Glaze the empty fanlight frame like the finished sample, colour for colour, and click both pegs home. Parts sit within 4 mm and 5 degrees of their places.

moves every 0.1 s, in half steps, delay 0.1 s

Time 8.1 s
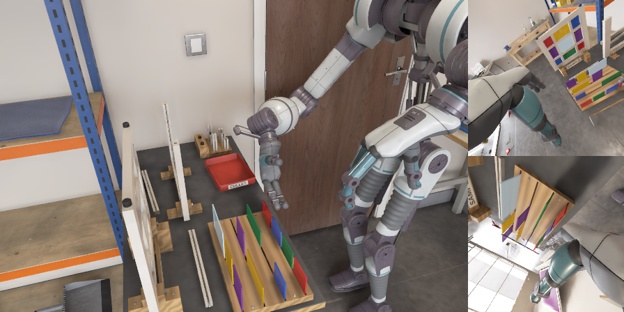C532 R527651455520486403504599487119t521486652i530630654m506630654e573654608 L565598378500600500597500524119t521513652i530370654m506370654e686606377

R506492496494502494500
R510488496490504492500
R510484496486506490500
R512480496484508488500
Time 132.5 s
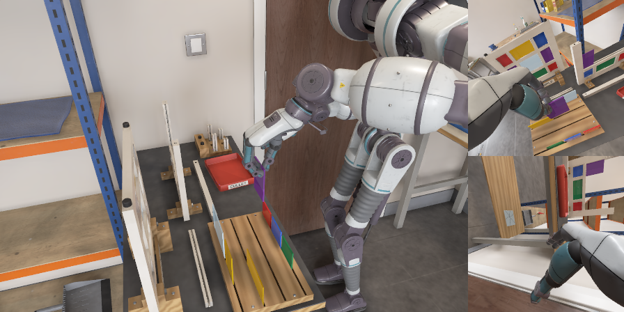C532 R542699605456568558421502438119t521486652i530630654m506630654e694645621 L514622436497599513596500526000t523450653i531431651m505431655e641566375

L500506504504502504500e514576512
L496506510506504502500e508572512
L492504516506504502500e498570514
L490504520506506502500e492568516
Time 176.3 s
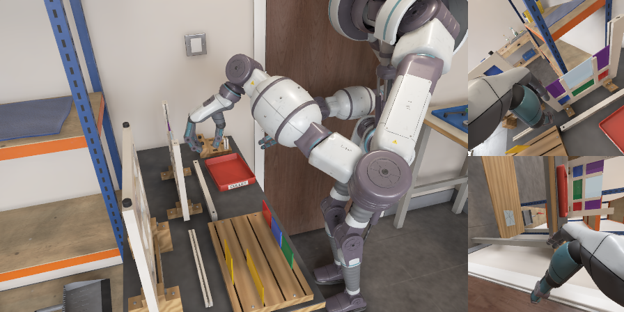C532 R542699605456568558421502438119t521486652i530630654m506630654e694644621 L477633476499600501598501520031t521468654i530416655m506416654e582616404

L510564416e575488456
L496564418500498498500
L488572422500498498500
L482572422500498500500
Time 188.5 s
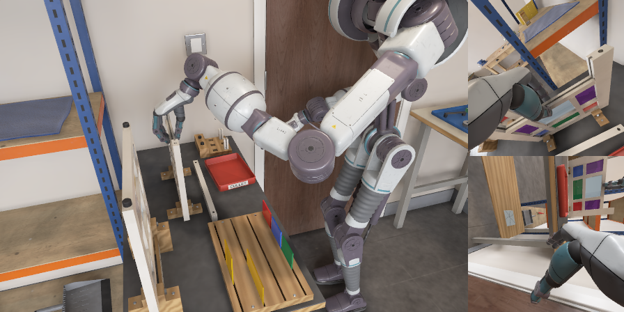C532 R542699605456568558421502438119t521486652i530630654m506630654e694645621 L444637511500600500597500524013t521455655i530422656m506422656e546618438

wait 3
Lt502514500i500495500m500492500
Lt505511499i500492500m500490500
Lt508510498i500490500m500490499
Lt502514499i500494500m500495500
Lt497506500i500500499m500501500
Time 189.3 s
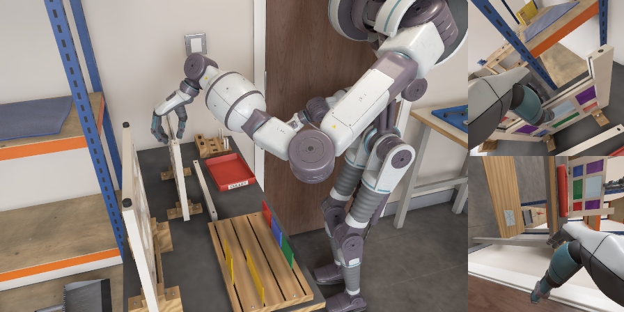C532 R542699605456568558421502438119t521486652i530630654m506630654e694645621 L444637511500600500597500524032t527466653i530414656m506413655e546618438

Lt494502500i500503499m500503499
Lt496497500m500503499
Lt498497500
Lt499498500
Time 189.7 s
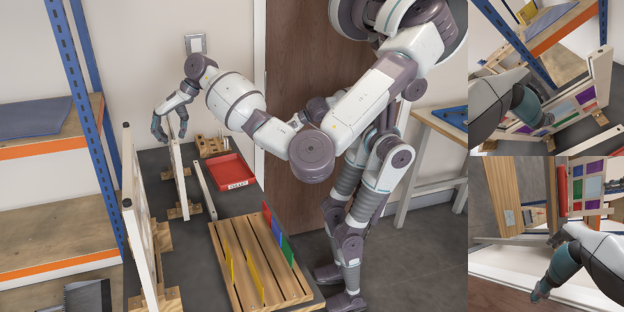C532 R542699605456568558421502438119t521486652i530630654m506630654e694645621 L444637511500600500597500524033t522469653i530416655m506416655e546618438

hold
hold
L500486500
L502470498
L512456492e492480488
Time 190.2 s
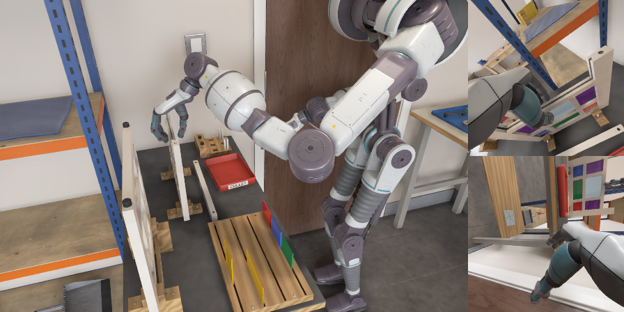C532 R542699605456568558421502438119t521486652i530630654m506630654e694645621 L444634510500600500597500524032t521468653i530416655m506416655e545617438

L526458485e502482476
L549476469
L569494457500500502500
L583512448
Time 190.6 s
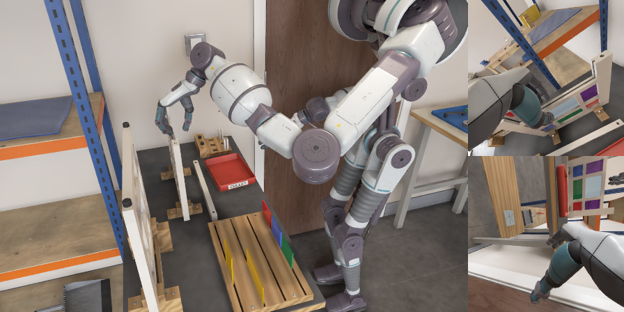C532 R542699605456568558421502438119t521486652i530630654m506630654e694644621 L454629505499600500597501524032t521468653i530416655m506416655e551616429

L587518446500498500500
L587526446e575508432
L585532446
L583538448500500500500
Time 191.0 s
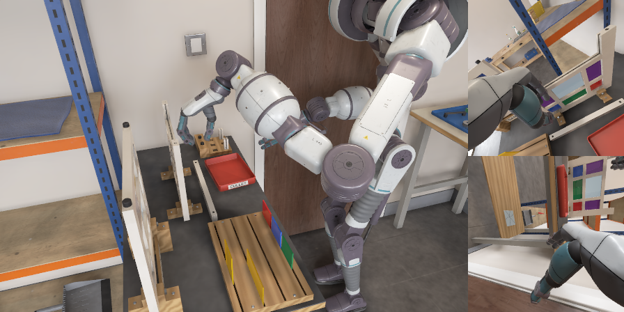C532 R542699605456568558421502438119t521486652i530630654m506630654e694644621 L472634493498600500597502525032t521468653i530416655m506416655e567619415

L583542448
L581544448
L579546448
L577550450e595478442
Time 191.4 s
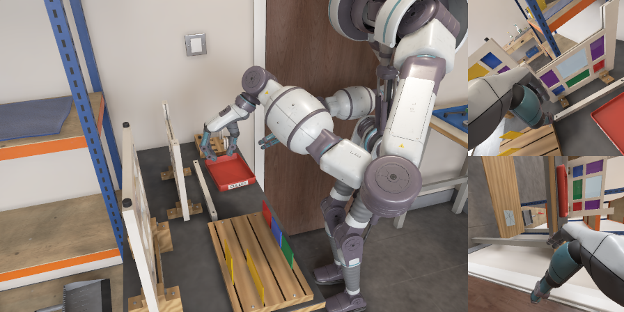C532 R542699605456568558421501438119t521486652i530630654m506630654e694644621 L490643482497600500597503525032t521468653i530416655m506416655e588619402

L575552450500498500500e595470444
L575552452e595464446
L577554452
L577552450
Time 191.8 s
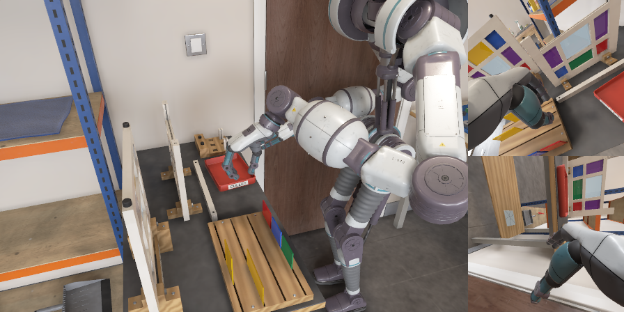C532 R542699605456568558421502438119t521486652i530630654m506630654e694644621 L506654472497600500596503526032t521468653i530416655m506416655e609611391

L573552451
L561556461500500500500
L545558471
L524550484
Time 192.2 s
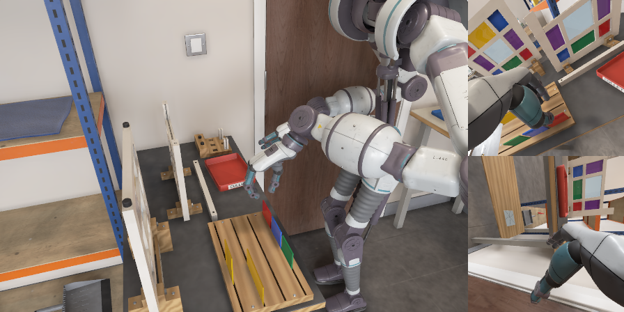C532 R542699605456568558421502438119t521486652i530630654m506630654e694644621 L520666463496600500596504526032t521468653i530416655m506416655e624602384

L508536494
L500522500
L498510500
L500504500
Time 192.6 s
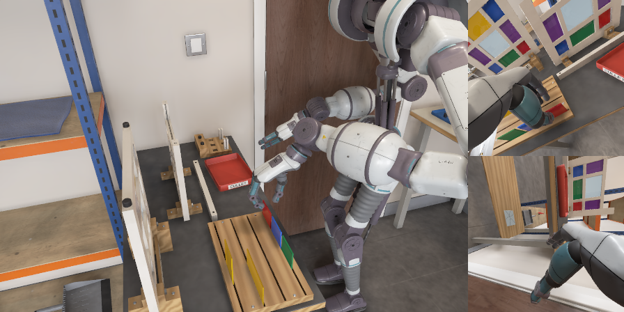C532 R542699605456568558421502438119t521486652i530630654m506630654e694645621 L521672463497600500596503526032t521468653i530416655m506416655e626603384

hold
hold
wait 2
L500508500
L500516500
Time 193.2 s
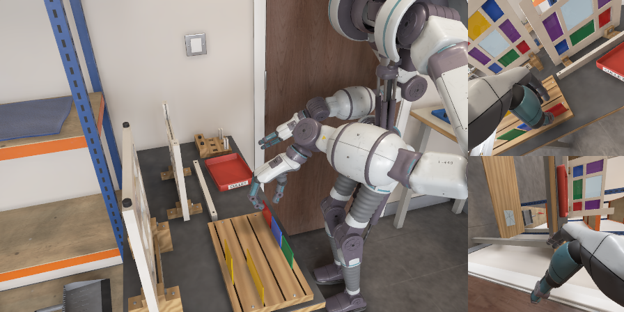C532 R542699605456568558421502438119t521486652i530630654m506630654e694645621 L521672463497600500596503526032t521468653i530416655m506416655e626603385

L500524500
L500528500
L500526500
L500518500
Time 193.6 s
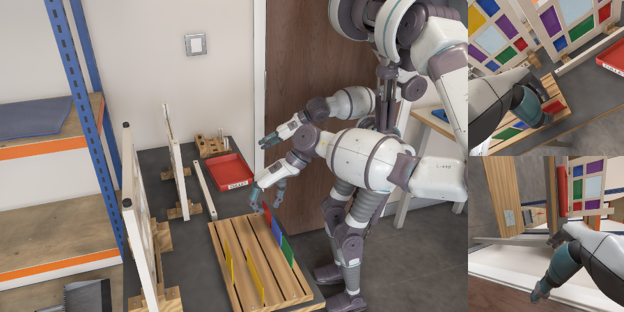C532 R542699605456568558421502438119t521486652i530630654m506630654e694644621 L521678463497600500596503526032t521468653i530416655m506416655e627606386

L500510500
hold
hold
hold
Lt500485499i501508500m499508501
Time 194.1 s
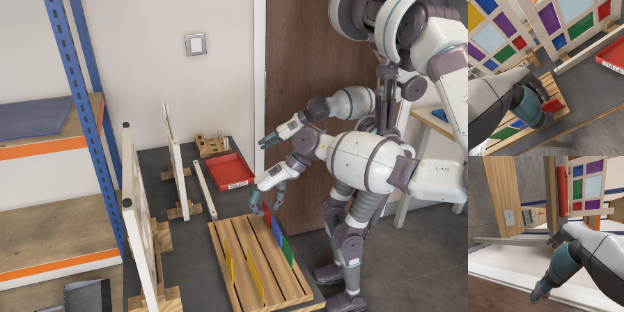C532 R542699605456568558421502438119t521486652i530630654m506630654e694645621 L521679463497600500596503526032t521468653i530416655m506416655e627606386

Lt501483498i500516495
Lt501482498i500516495m500508501
Lt502485497i499515494m501510499
Lt502488498i500512496
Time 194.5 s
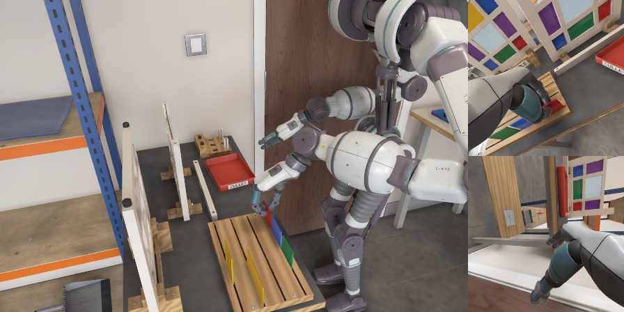C532 R542699605456568558421502438119t521486652i530630654m506630654e694645621 L521679463497600500596503526003t522451652i530431651m506426656e627606386

Lt503482495i500513495
Lt503478493i500514494m500503499
Lt503474490i499515493m500505498
Lt503472488i498515493m499507497
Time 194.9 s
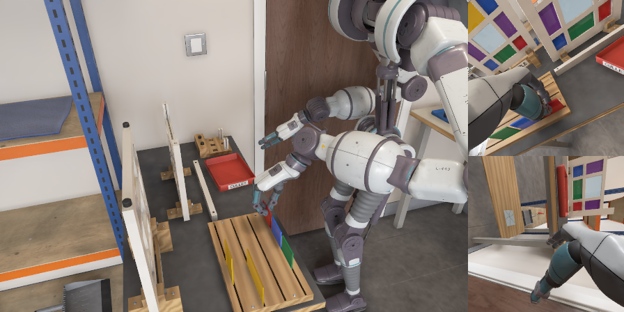C532 R542699605456568558421502438119t521486652i530630654m506630654e694645621 L521679463497600500596503526000t523449653i532431651m506429655e627606386

Lt503472487m500509496
Li498513494m500511495
hold
L500498500
L500486500t505473488m502504498e492490496
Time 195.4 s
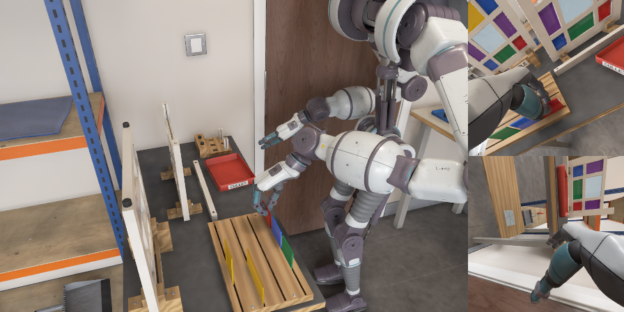C532 R542699605456568558421502438119t521486652i530630654m506630654e694644621 L521679463497600500596503526000t522448652i530430652m504429655e627606386

L498466500m503506497e490482492
L494444502m503508496e488480494
L486428508m502512495e480484498
L466420517500500498500t504474488m500514494e462500503
